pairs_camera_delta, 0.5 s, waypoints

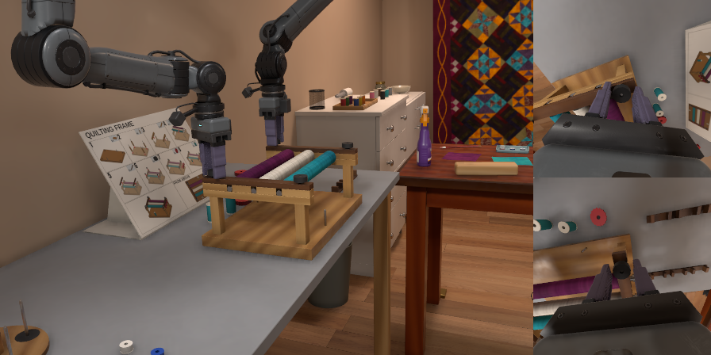R 25 -107 1475, 6 96 27, 41 -26 87, 39. L -119 -15 1181, 6 97 25, -58 -18 80, 39. Base. Camera 1262, -6 -96 -26

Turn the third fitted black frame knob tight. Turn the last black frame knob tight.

R: position x=+0 y=+0 z=-1 rotation rx=-1.1 ry=-18.5 rz=-4.9 | L: position x=+1 y=+0 z=+0 rotation rx=+0.0 ry=+0.3 rz=+0.0 | base forward=+0 left=+0 turn_left=+0.0
